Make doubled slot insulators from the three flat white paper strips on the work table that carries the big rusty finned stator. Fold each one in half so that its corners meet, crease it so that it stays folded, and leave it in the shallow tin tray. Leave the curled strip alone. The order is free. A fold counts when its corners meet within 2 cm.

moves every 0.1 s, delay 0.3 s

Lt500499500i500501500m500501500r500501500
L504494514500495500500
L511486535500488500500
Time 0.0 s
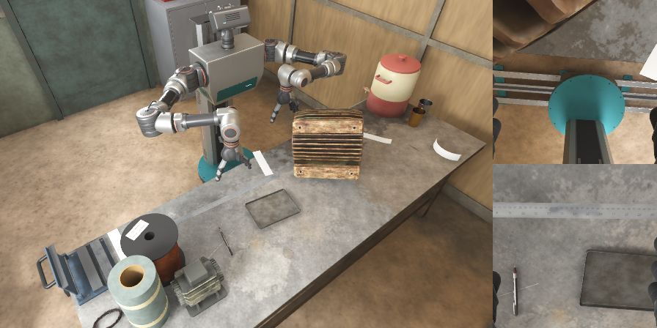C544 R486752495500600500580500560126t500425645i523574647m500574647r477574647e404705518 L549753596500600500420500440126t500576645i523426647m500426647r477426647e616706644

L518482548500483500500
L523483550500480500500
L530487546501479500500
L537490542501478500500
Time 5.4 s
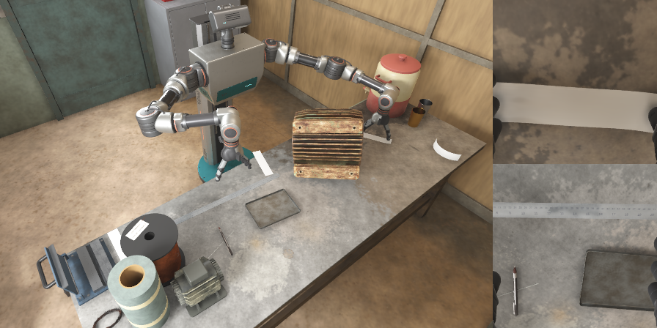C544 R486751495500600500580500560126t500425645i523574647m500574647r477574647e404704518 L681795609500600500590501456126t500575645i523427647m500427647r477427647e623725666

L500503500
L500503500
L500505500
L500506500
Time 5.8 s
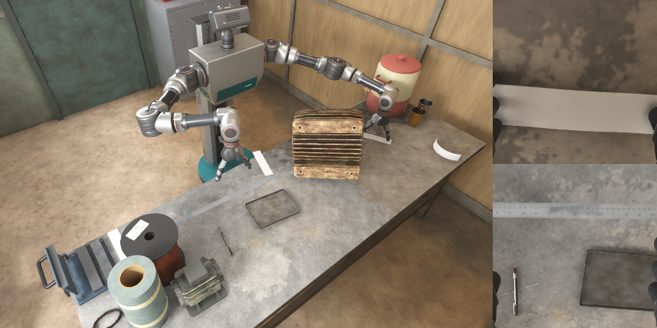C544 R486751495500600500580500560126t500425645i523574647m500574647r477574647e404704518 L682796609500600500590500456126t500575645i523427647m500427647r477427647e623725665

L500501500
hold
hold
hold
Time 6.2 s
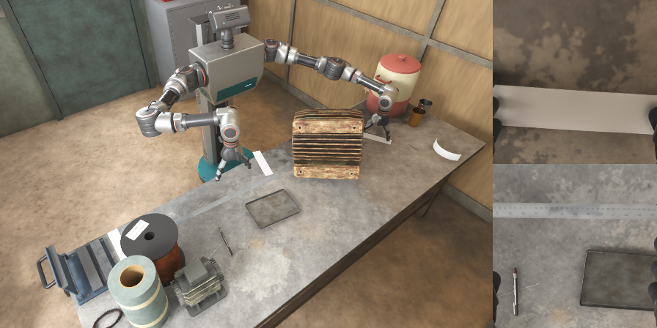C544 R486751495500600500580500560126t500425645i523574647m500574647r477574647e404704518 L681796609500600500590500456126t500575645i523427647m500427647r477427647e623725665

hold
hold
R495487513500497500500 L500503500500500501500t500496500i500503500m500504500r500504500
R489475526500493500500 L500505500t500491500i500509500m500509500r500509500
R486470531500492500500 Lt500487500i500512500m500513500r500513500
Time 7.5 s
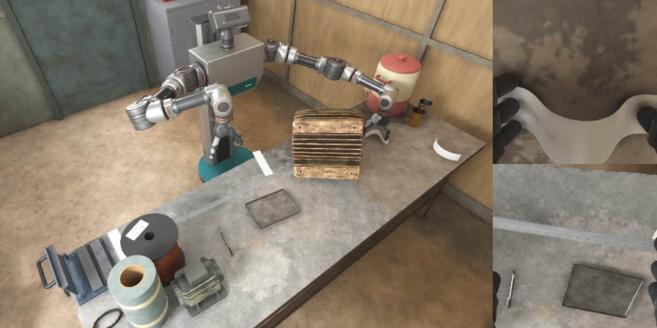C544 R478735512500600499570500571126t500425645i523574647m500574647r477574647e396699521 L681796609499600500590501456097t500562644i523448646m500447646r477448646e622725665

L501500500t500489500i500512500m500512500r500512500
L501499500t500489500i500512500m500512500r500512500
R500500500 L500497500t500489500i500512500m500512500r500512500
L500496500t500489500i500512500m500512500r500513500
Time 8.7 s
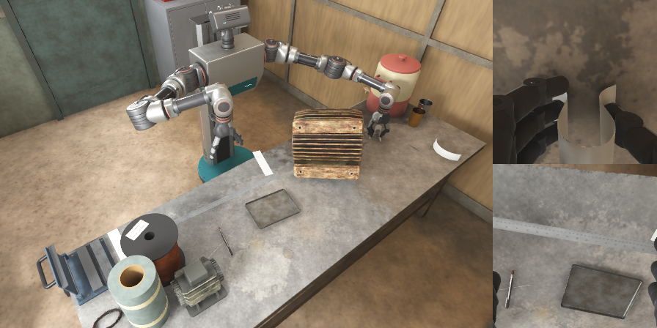C544 R479735512500600500570500572126t500425645i523574647m500574647r477574647e396699521 L681793609499600500590501456026t500529645i523487647m500486647r477487647e623723666

L500491500t500495498i500504499m500504499r500504499
L500487500t500484492i500512496m500512496r500513496
L500483500t500475486i500518493m500519493r500519493
L500476500t500478488m500515494r500515494
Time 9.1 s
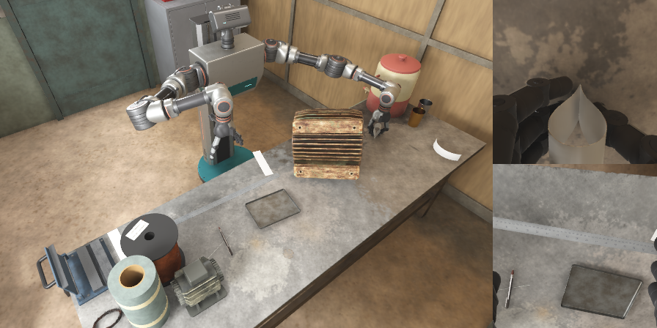C544 R479735512500600500570500572126t500425645i523574647m500574647r477574647e396699521 L682790609499600500590501456009t500516645i523489646m500489646r477489646e623722667

L500470500t500484492i500509497r500509497
L500464500t500489495i500503500m500514495r500503499
L497461502t500495498i500499502m500512496r500500501
L484464509t500498500i500497502m500510497r500498502
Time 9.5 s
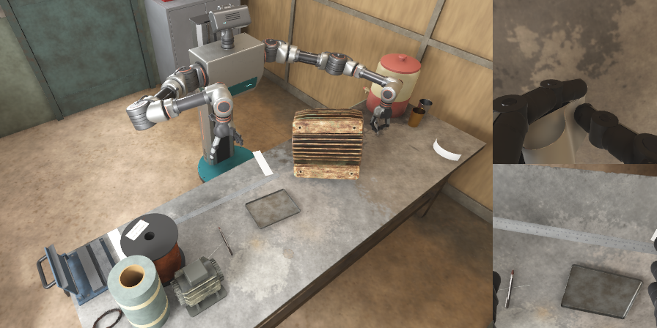C544 R479735512500600500570500572126t500425645i523574647m500574647r477574647e396699521 L682781609499600500590501456000t500507641i523503642m500492647r477502642e624717668

L469469518t500501501i500496502m500508497r500497502
L462471523t500502501i500497502m500507498r500497502
L461471523t500503501
L461470522t500503501i500499501m500506498r500498501
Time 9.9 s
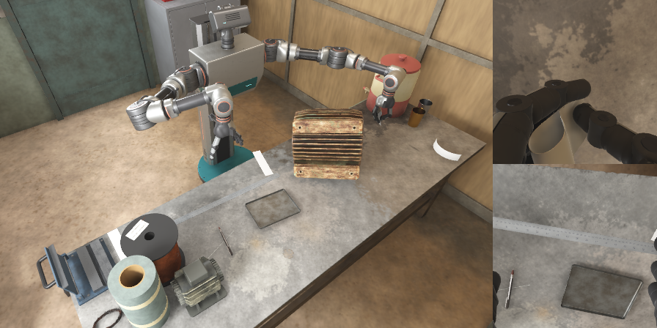C544 R479735512500600500570500572126t500425645i523574647m500574647r477574647e396699521 L677765611500600500590500456000t500508642i523502644m500492647r477502644e626711680

L461471522t500503502i500499501m500504499
L461471522
L461471522t500502501i500498501r500499501
L461471522i500499500
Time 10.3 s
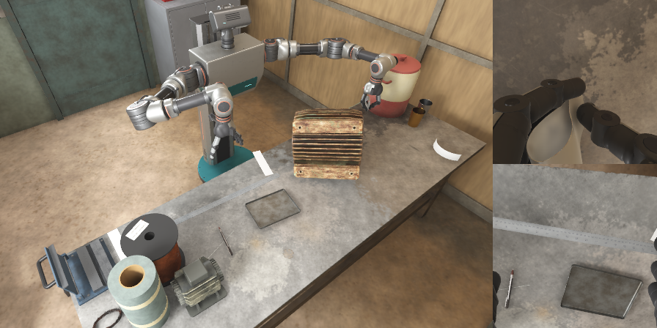C544 R479735512500600500570500572126t500425645i523574647m500574647r477574647e396699521 L660752621500600500590500456000t500512643i523499645m500495647r477499646e626707698

L461471522
L461471522
L461471522
L461471522
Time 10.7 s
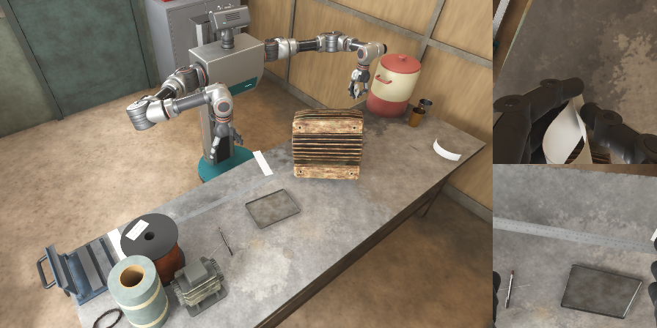C544 R479735512500600500570500572126t500425645i523574647m500574647r477574647e396699521 L643739631500600500590500456000t500514644i523498646m500496647r477498646e623705710

L462471521e494489515
L464472520e493483515
L465473519e492480516
L466475519e491479515
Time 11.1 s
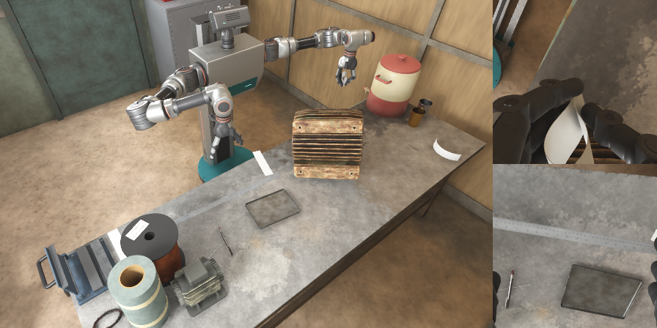C544 R479735512500600500570500572126t500425645i523574647m500574647r477574647e396699521 L626726641500600500590500456001t500514644i523498646m500496647r477497647e621702717

L467475519e490478515
L468475518500499501500e489478515
L467475518e488478515
L467475518e487477513
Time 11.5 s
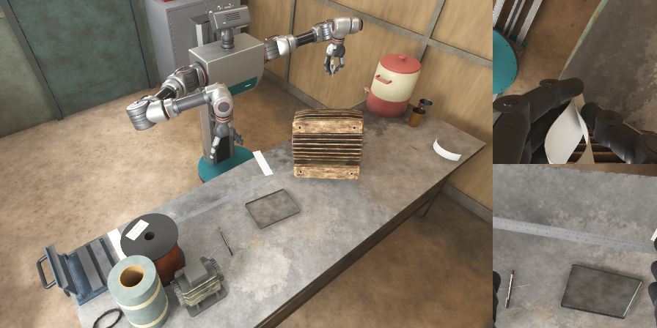C544 R479735512500600500570500572126t500425645i523574647m500574647r477574647e396699521 L611715649500600500590500456001t500514644i523498646m500496647r477498647e617693724

L473479516e488480511
L480484512e491486508
L490492506e495493505
L497498501
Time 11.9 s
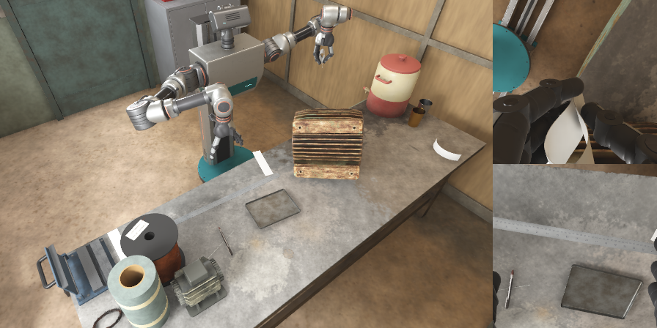C544 R479735512500600500570500572126t500425645i523574647m500574647r477574647e396699521 L597704657500600499590500457000t500514644i523498646m500496647r477498647e612684730

hold
hold
hold
B500496498
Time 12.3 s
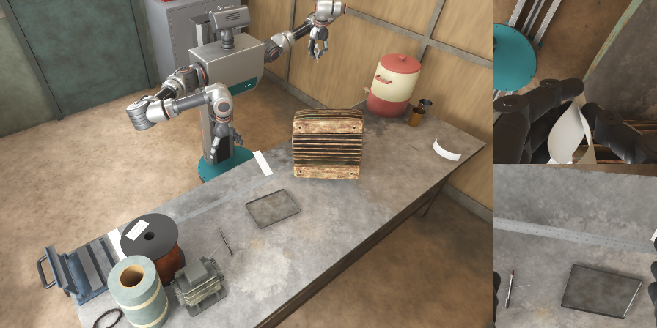C544 R479735512500600500570500572126t500425645i523574647m500574647r477574647e396699521 L593701660499600500590500457000t500514644i523498646m500496647r477498647e610682731

B500490494
L499499499 B500482490
B500474486
B500467483
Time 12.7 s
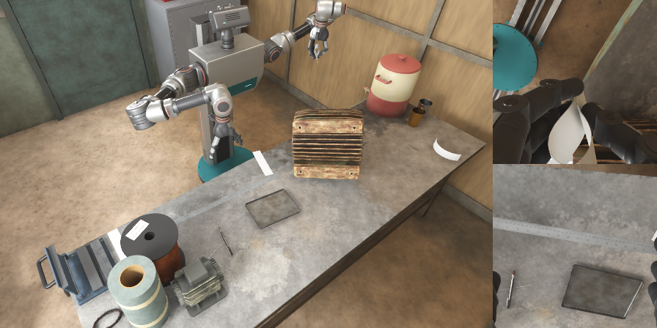C544 R477735511500600500570500571126t500425645i523574647m500574647r477574647e394699521 L592702658499600500590501456000t500514644i523498646m500496647r477498647e610682729

B501461479
B502455476
B503449473
B504443470
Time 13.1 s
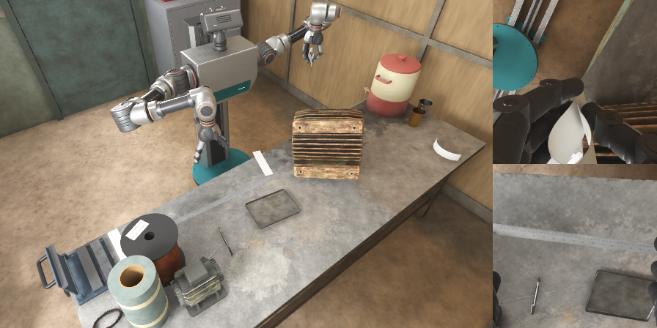C544 R457735503500600500574500568126t500425645i523574647m500574647r477574647e375699517 L580701643499600500587501451000t500514644i523498646m500496647r477498647e602682714

B506439468
B508436466
B509434464
B512432463
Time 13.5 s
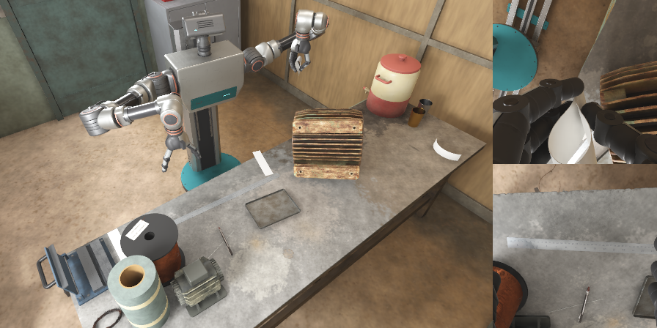C544 R424735489500600500579500561126t500425645i523574647m500574647r477574647e344699510 L559701618499600500583501444000t500514644i523498646m500496647r477498647e587682686

B515431463
B516431463
B517433464
B519435464
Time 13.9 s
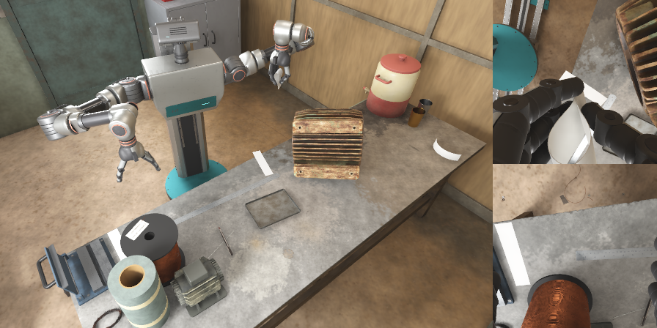C544 R383735473500600500586500551126t500425645i523574647m500574647r477574647e306699503 L532701586499600500576501435000t500514644i523498646m500496647r477498647e567682651

B521438465
B521441467
B520445469
B521451472
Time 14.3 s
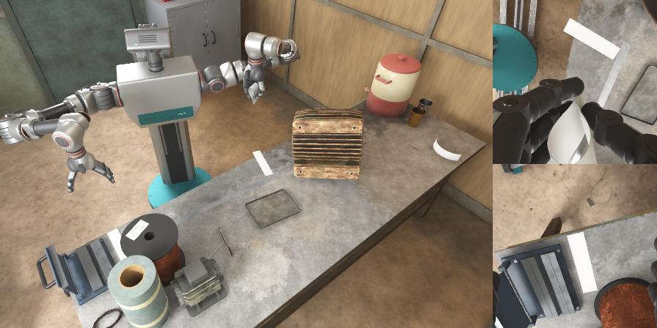C544 R343735459500600500591500542126t500425645i523574647m500574647r477574647e270699498 L503701555499600500568501427000t500514644i523498646m500496647r477498647e546682616

B520456475
B517462478
B516468481
B513475484
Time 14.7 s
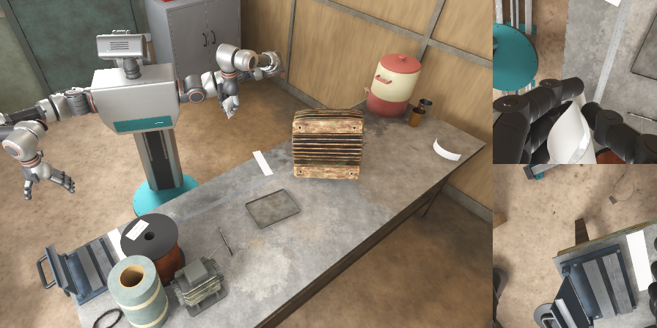C544 R311735450500600500594500534126t500425645i523574647m500574647r477574647e242699495 L479701531500600500562501421000t500514644i523498646m500496647r477498647e527682588

B510481488
B507488492
B503494496
hold
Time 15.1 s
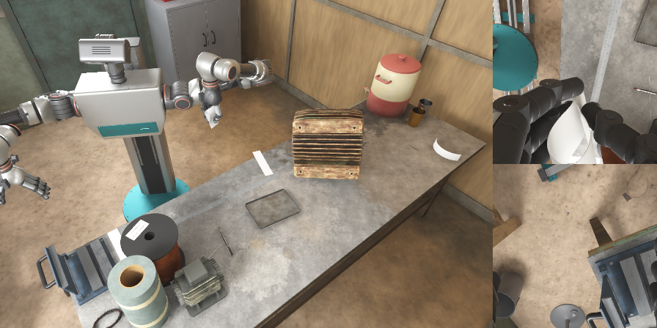C544 R294735445500600500596500529126t500425645i523574647m500574647r477574647e227699494 L466701518500600500558501418000t500514644i523498646m500496647r477498647e516682572

hold
hold
hold
hold
